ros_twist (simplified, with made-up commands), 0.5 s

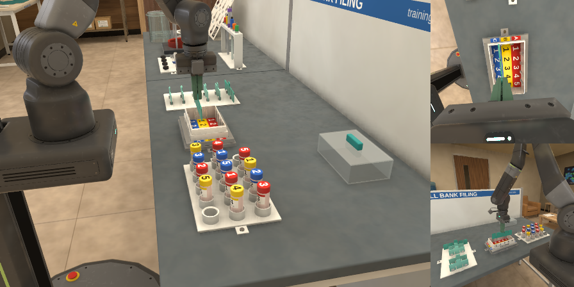R 409 152 129, 0 4 -100, 100 0 0, 1. Base. Camera 288 -889 502, 14 88 -46, 98 -18 -3

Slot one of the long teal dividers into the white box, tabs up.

twist: {linear: {x: 0.001, y: 0.001, z: -0.024}, angular: {x: 0.00, y: 0.00, z: 0.00}}
gripper: {position: 0.000}
cmd_vel: {linear: {x: 0.000, y: 0.000}, angular: {z: 0.000}}
